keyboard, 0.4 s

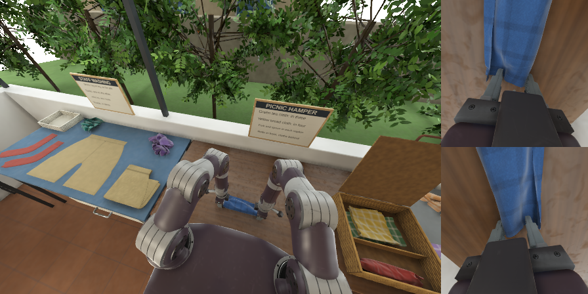R 239 942 295, 1 100 1, 31 -1 95, 46. L 6 940 369, 0 100 0, -30 0 -95, 48. Base. Head 15 48. Camera 955, 0 75 67, 100 0 0

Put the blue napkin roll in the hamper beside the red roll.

R> z2
